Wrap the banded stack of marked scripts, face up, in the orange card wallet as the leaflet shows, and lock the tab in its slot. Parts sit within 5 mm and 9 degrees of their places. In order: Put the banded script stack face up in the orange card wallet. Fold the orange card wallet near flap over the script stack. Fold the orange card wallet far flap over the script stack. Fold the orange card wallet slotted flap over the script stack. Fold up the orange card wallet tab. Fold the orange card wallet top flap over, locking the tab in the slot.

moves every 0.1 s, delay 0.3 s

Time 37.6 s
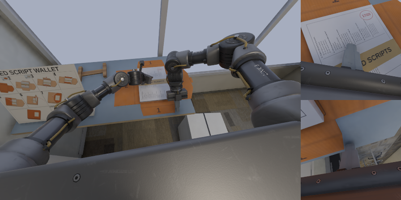C559 R539660320515582444599489510000e576571338 L497657386536567565587500451000e419612301

L499509500
hold
hold
hold
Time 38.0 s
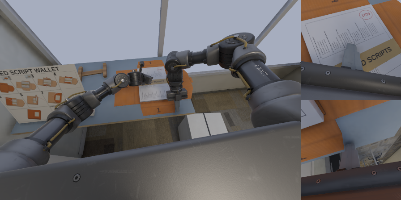C559 R539660321515582444599489510000e576571338 L497657386537566566587500451000e419612301

L499510500
L499512500
L501512499
L503512498
L505512498
L504512499
L500510499
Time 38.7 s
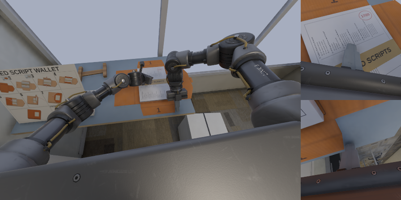C559 R539660321515582445599489510000e576571339 L498657387537565566587500451000e419612301

L496509500
R500502500499500500500 L495509500
hold
hold
